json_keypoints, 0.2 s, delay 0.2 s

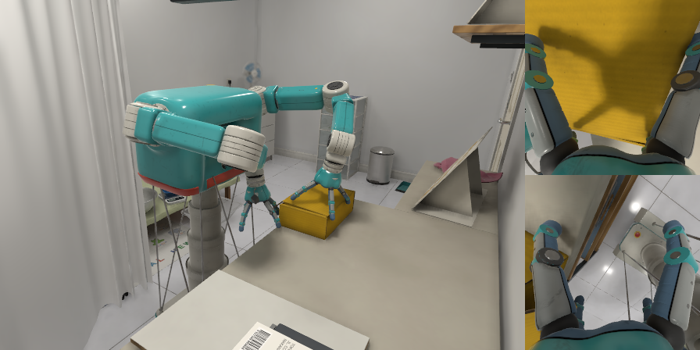R 269 -23 801, 17 0 -98, -95 25 -17, 126, tips 0 -83 117, 83 0 117, 0 83 117, -78 0 119. L 428 78 871, -23 -1 -97, 68 71 -16, 126, tips 0 97 106, 96 0 108, 0 -96 108, -98 0 106. Base. Camera 804 -855 1327, -51 79 -34, 84 55 2
{"right": {"points": [247.8, -22.4, 919.3, 338.3, -41.0, 813.5, 198.9, -4.7, 788.8], "thumb": [0.0, -82.6, 116.9], "index": [82.6, 0.0, 117.3], "middle": [0.0, 82.9, 117.2], "ring": [-78.5, 0.0, 119.5]}, "left": {"points": [455.6, 78.3, 987.9, 478.0, 129.8, 859.1, 378.5, 25.4, 882.9], "thumb": [0.0, 97.1, 106.1], "index": [95.8, 0.0, 108.1], "middle": [0.0, -96.2, 107.9], "ring": [-98.3, 0.0, 106.4]}, "base": [0.0, 0.0, 0.000]}

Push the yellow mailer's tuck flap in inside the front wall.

{"right": {"points": [265.0, -21.5, 943.6, 355.3, -40.8, 837.7, 216.3, -3.2, 813.1], "index": [82.9, 0.0, 117.2], "middle": [0.0, 83.6, 116.7], "ring": [-85.9, 0.0, 115.0]}, "left": {"points": [473.6, 77.4, 992.2, 474.1, 128.5, 861.3, 379.1, 25.4, 902.2], "thumb": [0.0, 94.8, 108.0], "index": [95.6, 0.0, 108.6], "middle": [0.0, -96.6, 107.9], "ring": [-94.3, 0.0, 107.9]}, "base": [0.1, 0.0, 0.000]}
